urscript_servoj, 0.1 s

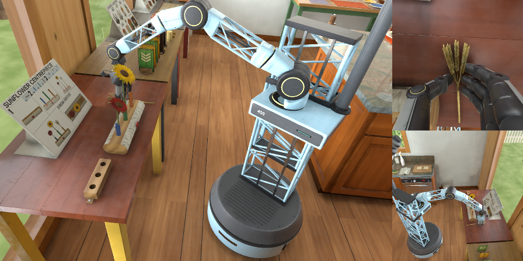R joints 68 61 4 65 -4 53 79, 407 -788 35, 1 -1 -100, -80 -60 0, 17, tips 0 -22 176, 30 20 178, 0 18 178, -30 19 178. Torso joints 502. Base. Camera 1142 337 881, -61 -48 -63, -66 75 7
servoj([1.1895, 1.0646, 0.0639, 1.1325, -0.0676, 0.9309, 1.3738])
rq_move(227)
set_thumb([0.000, -0.022, 0.176])
set_index([0.030, 0.020, 0.178])
set_middle([0.000, 0.018, 0.178])
set_ring([-0.030, 0.019, 0.178])
set_torso([0.502])
set_base([0.000, 0.000, 0.0000])

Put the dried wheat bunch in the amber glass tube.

rq_move(240)
set_thumb([0.000, -0.020, 0.176])
set_index([0.030, 0.014, 0.178])
set_middle([0.000, 0.015, 0.178])
set_ring([-0.030, 0.014, 0.178])
set_base([0.000, 0.000, -0.0001])
